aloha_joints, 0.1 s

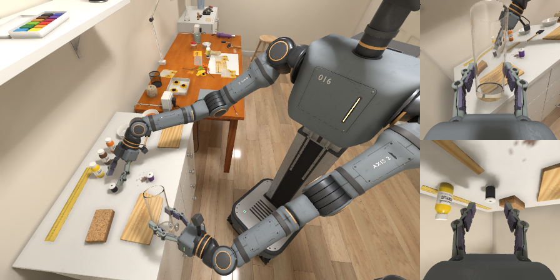R joints 35 27 52 46 -51 -35, 715 -429 74, 69 13 -71, -18 98 0, 62. L joints 42 -14 31 83 -58 54, 655 -145 127, 33 -94 -9, -90 -28 -34, 60. Torso joints 761. Camera 687 118 743, -44 -51 -74, -77 64 2
[0.727, -0.249, 0.543, 1.449, -1.013, 0.948, 0.56, 0.612, 0.479, 0.906, 0.807, -0.890, -0.616, 0.58, 0.761]

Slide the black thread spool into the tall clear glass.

[0.722, -0.250, 0.553, 1.447, -1.016, 0.951, 0.47, 0.718, 0.431, 0.705, 0.808, -0.810, -0.722, 0.58, 0.761]
